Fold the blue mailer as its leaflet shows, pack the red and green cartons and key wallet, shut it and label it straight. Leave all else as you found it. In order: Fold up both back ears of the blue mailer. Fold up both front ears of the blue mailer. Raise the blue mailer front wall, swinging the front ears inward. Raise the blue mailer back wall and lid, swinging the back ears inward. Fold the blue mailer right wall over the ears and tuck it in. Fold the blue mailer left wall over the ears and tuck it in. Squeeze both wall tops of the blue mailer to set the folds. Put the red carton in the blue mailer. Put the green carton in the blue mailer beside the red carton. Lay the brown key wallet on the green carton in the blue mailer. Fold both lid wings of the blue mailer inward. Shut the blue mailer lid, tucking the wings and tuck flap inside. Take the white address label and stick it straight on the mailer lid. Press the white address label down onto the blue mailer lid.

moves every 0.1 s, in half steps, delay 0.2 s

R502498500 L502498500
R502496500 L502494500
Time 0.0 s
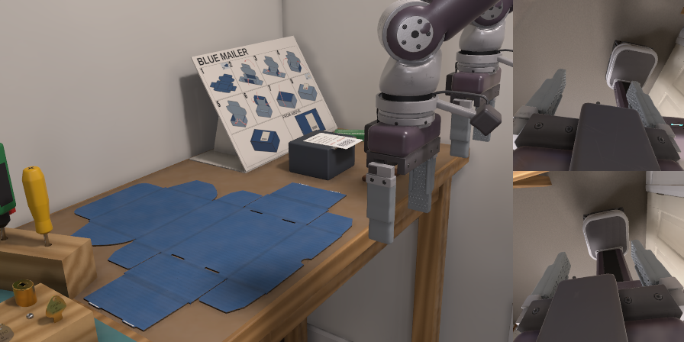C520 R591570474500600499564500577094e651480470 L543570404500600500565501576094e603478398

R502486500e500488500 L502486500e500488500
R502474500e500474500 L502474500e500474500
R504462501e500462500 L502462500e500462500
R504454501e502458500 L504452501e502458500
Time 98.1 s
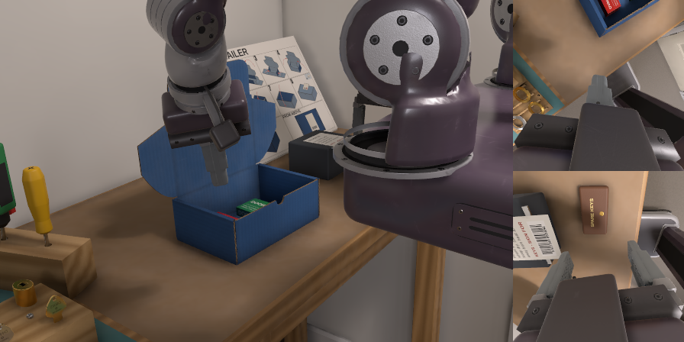C520 R563584529493600503579507439084e576463503 L486557417505591542599490510000e519447381

hold
hold
hold
hold
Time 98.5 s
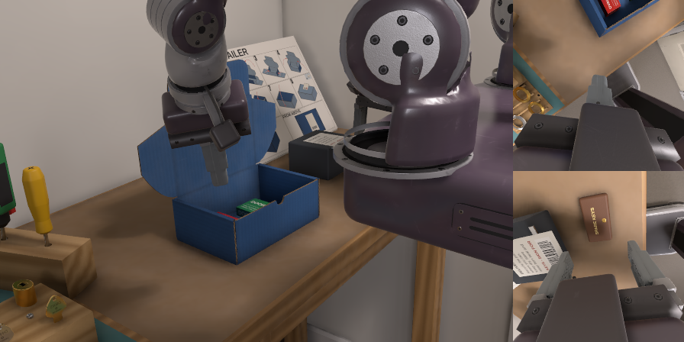C520 R563585529494600505575508434084e576463504 L486557417505591542599490510000e519447381

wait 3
R509526509500502500497
R517554521
R519564521500502500497
R514558518
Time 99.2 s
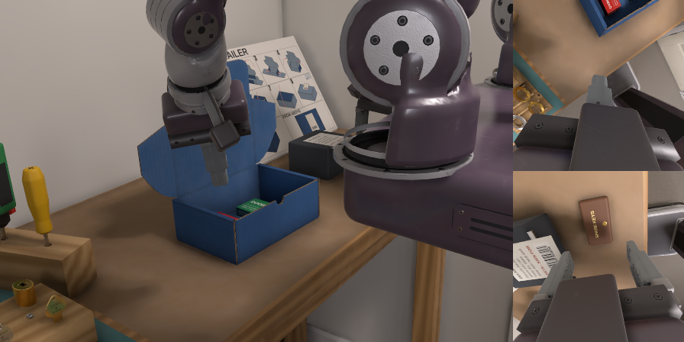C520 R564591532494600505574508434081e576469507 L486557417505591542599490510000e519447381

R509548511502500500497
R505534505
R502524500502500500497
R500520500
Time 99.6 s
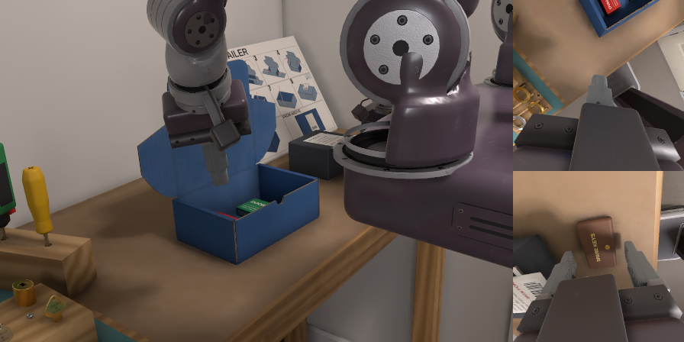C520 R566602535494600505574508434075e576478513 L486557417505591542599490510000e519447381

R500510500500500500497
hold
R502498498500500500497
hold
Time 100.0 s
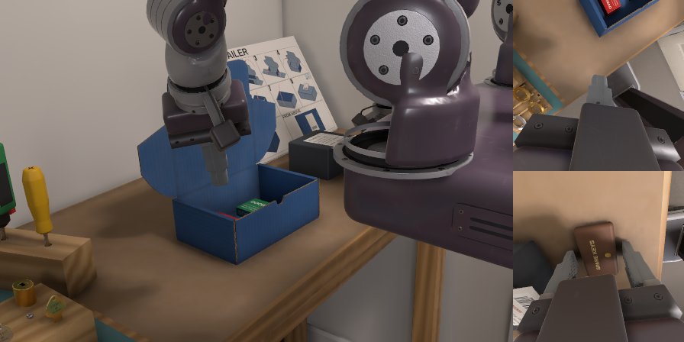C520 R566605535494600505574508433069e576481514 L486557417505591542599490510000e519447381

R500498498502500500497
hold
R500498498500500500497
hold
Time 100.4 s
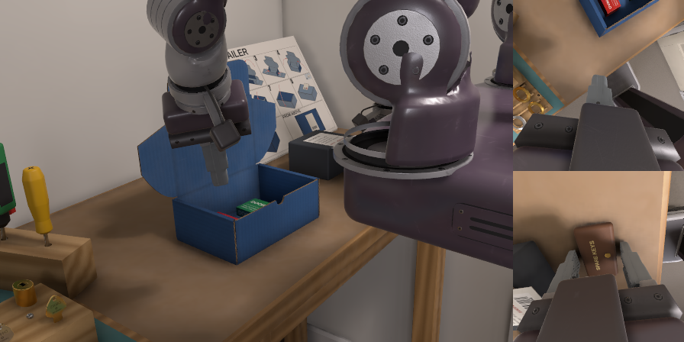C520 R566605535494600506574509434063e576481513 L486557417505591542599490510000e519447381

R500498498500500500497
hold
R502498498500500500497
hold
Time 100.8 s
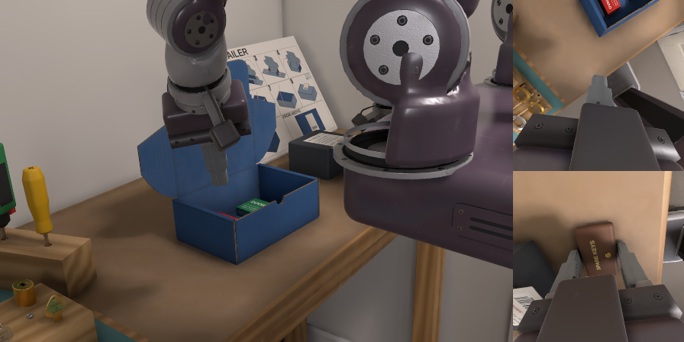C520 R566605535494600506574508434057e576481513 L486557417505591542599490510000e519447381

R500498498500500500497
hold
R501498496500500500497
hold
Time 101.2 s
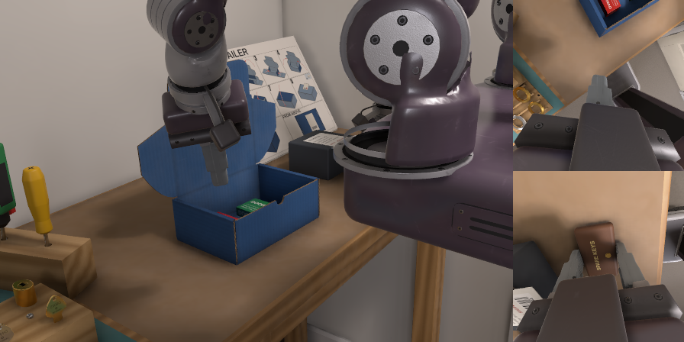C520 R566605535494600506574508434052e576481514 L486557417505591542599490510000e519447381

hold
R502498498500500500497
hold
R500498498
R500498498
hold
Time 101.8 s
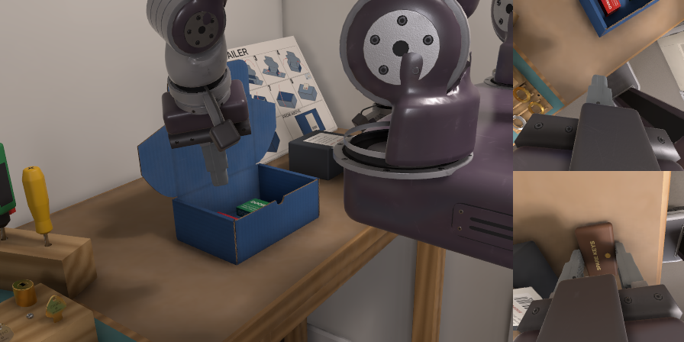C520 R566605535494600506574508433050e576481514 L486557417505591542599490510000e519447381

R500490498
R501450496494500499500
R501408494490500497500
R503392490
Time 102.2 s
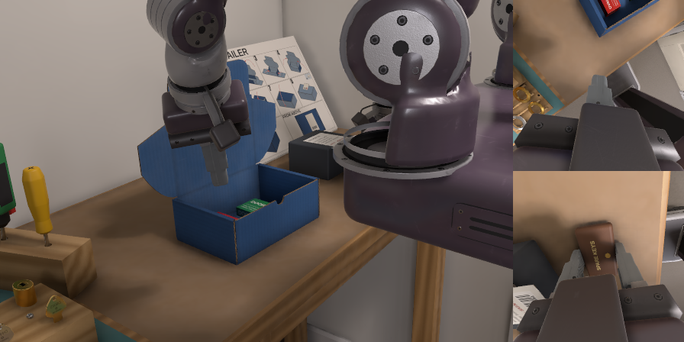C520 R566601535494600504574507433050e576478513 L486557417505591542599490510000e519447381

R502400484500500500500
R493422481504498503500
R479446475504492501500
R456468466504474501500
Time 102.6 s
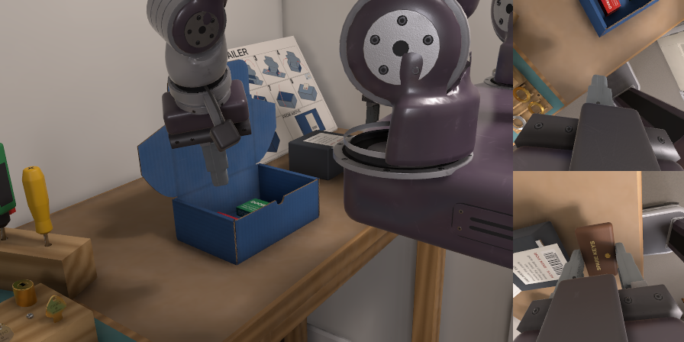C520 R566580532494600503575506434050e579461503 L486557417505591542599490510000e519447381

R437482455504454501500
R425492445502444498500
R417498440501440496500
R415500440499440496500
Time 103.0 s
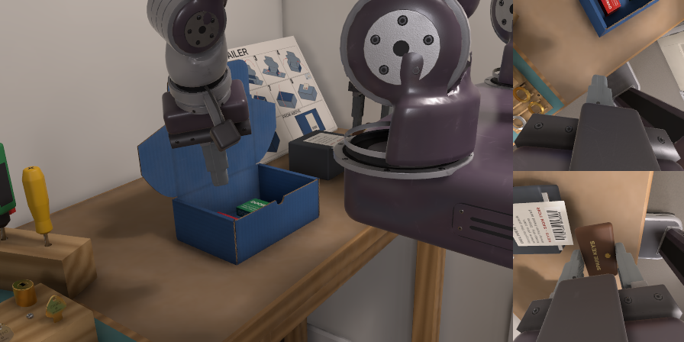C520 R553576523494600505591507458050e571456495 L486557417505591542599490510000e519447381

R415500440498442498500
R413500440498442498500
R413502440500440498500
R413502440500440498500
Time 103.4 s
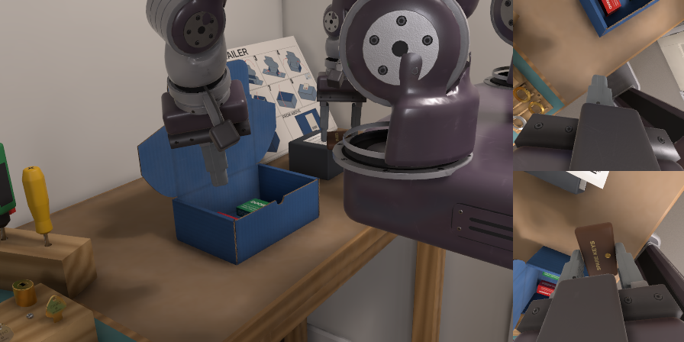C520 R535576510496600502600504501050e558457487 L486557417505591542599490510000e519447381

R415502440498440498500
R413500440498442498500
R415502440498442498500
R415502440498442498500
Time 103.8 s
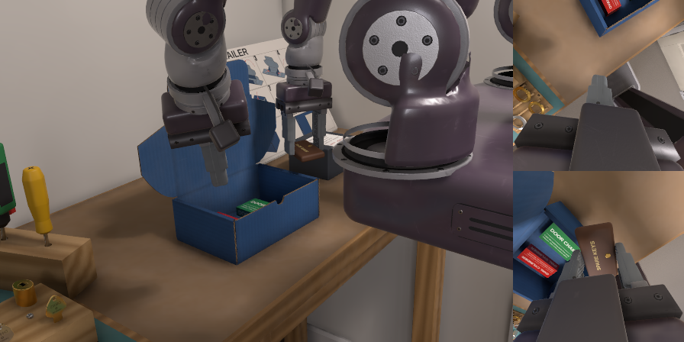C520 R516577498499600501590501543050e547461478 L486557417505591542599490510000e519446381

R421502445498446500500
R450500465500466500500
R484500488500486502500
hold
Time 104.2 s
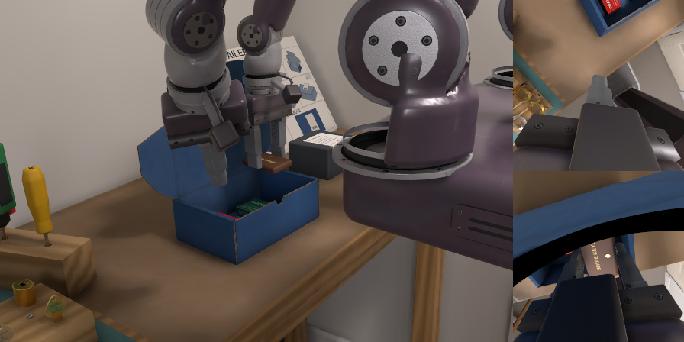C520 R501578487501600501569499572050e539466470 L486557417505591542599490510000e519446381

hold
hold
hold
hold
